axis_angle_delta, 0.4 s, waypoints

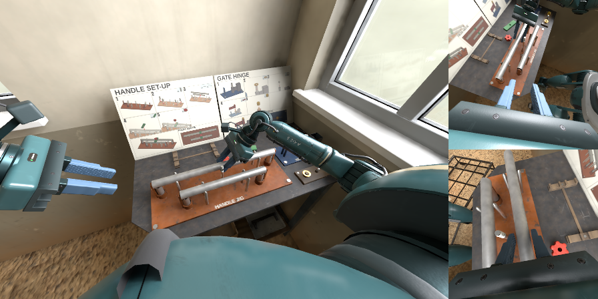R 452 -150 88, 4 60 -80, 100 -1 5, 33. L 353 128 265, 11 -63 -76, -99 -17 -1, 33. Base. Head -20 45. Camera 106 -28 528, 67 -25 -70, -35 -94 0

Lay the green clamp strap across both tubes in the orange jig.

right position: 3.1 -6.5 5.3; rotation: -0.08 0.11 -0.99 4.8; gripper: 5.6
left position: 0.0 0.0 0.0
base: 0.0 0.0 0.0
head: 0.1 0.0
